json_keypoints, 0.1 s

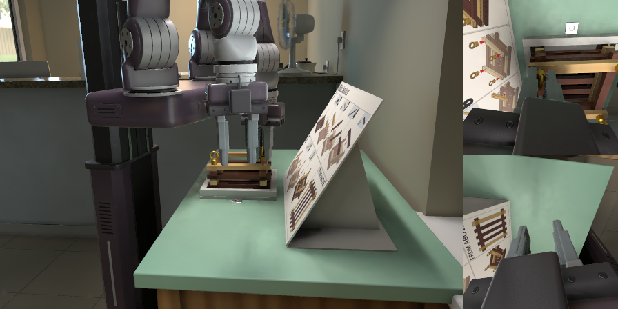R 304 -372 173, 1 -1 -100, -90 -43 0, 36. L 288 -90 107, 0 1 -100, -100 6 0, 14. Base. Camera 476 -979 338, -28 93 -25, 96 28 -2
{"right": {"points": [302.8, -370.6, 293.3, 329.0, -359.7, 173.4, 278.7, -383.5, 173.2]}, "left": {"points": [288.3, -90.5, 226.6, 271.2, -88.6, 106.6, 305.0, -90.6, 106.5]}, "base": [0.0, 0.0, 0.000]}

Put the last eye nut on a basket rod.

{"right": {"points": [302.7, -370.4, 293.3, 329.0, -359.6, 173.4, 278.7, -383.5, 173.2]}, "left": {"points": [288.8, -91.9, 222.8, 278.4, -90.5, 102.8, 298.9, -91.7, 102.8]}}
